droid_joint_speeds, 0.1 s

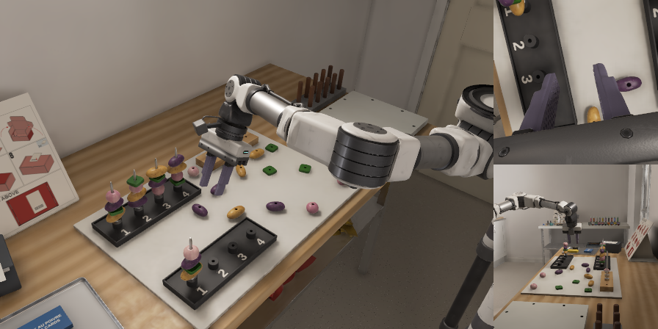R joints -66 106 97 104 -81 -91 64, 741 215 983, 9 42 -90, 98 -21 0, 37. Torso joints 666. Base. Camera 304 924 1643, 36 -73 -58, -88 -47 5

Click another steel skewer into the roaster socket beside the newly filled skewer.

[0.51, 0.00, -0.04, -0.15, -0.14, -0.15, -0.33, 0.69, -0.002, 0.000, 0.000, 0.00]
